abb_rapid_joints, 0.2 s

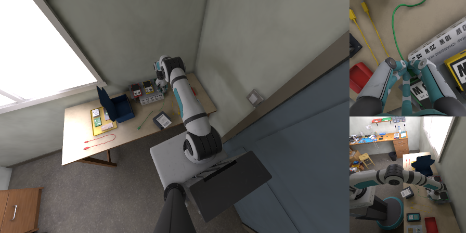R joints 6 72 59 2 59 -2, 698 -60 954, -16 4 -99, 98 -8 -16, 13, tips 0 -12 145, 10 -3 144, 12 10 146, -12 10 146, -10 -3 145. Torso joints 897. Base. Camera 2 158 1824, 41 -21 -89, -44 -90 0
MoveAbsJ [6.1,71.8,58.9,1.9,58.7,-2.3], vmax, fine, tool0;
g_MoveTo 13.3;
Set_thumb [0.0,-12.3,145.5];
Set_index [9.8,-3.3,144.3];
Set_middle [12.5,10.0,146.2];
Set_ring [-12.3,9.8,145.9];
Set_little [-9.8,-3.4,144.6];
Set_torso [897.3];
Set_base [0.0,0.0,0.0];

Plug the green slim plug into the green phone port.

MoveAbsJ [6.1,72.1,58.1,1.9,59.1,-2.3], vmax, fine, tool0;
g_MoveTo 0.5;
Set_thumb [0.0,-14.2,146.5];
Set_index [12.9,-4.3,146.2];
Set_middle [8.5,11.0,146.2];
Set_ring [-8.3,10.8,146.9];
Set_little [-12.8,-4.4,146.6];
Set_base [-0.1,0.1,0.0];
